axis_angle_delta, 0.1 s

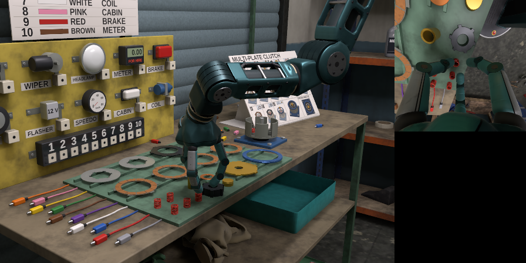R 322 321 54, -7 -7 -100, -97 24 5, 30, tips 0 -22 152, 20 11 153, -22 13 153. Base. Camera -205 1055 414, 57 -78 -26, -80 -60 1

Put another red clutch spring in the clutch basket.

position: 0.0 0.0 -0.8; rotation: 0.01 -0.01 -1.00 0.9; gripper: 3.0; thumb: 0.0 0.0 0.0; index: 0.0 0.0 0.0; middle: 0.2 -0.1 0.0
